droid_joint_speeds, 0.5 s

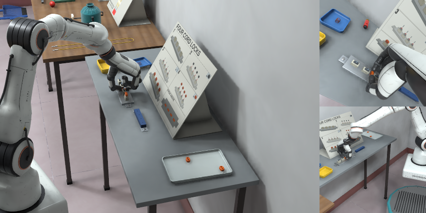R joints -32 21 97 -49 54 58, 632 272 14, -9 3 -100, 94 -33 -9, 4, tips 24 48 155, 25 84 157, 9 62 99, -14 57 88, -31 57 79. Torso joints 342. Base. Camera -268 -1226 1077, 49 68 -55, 82 -58 1

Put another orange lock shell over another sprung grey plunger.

[-0.01, -0.01, -0.05, 0.01, 0.06, -0.06, 1.00, 0.000, 0.000, 0.000, 0.000, 0.000, 0.000, 0.000, 0.000, -0.004, 0.000, 0.002, -0.003, 0.000, 0.001, -0.003, 0.000, 0.000, 0.000, 0.000]
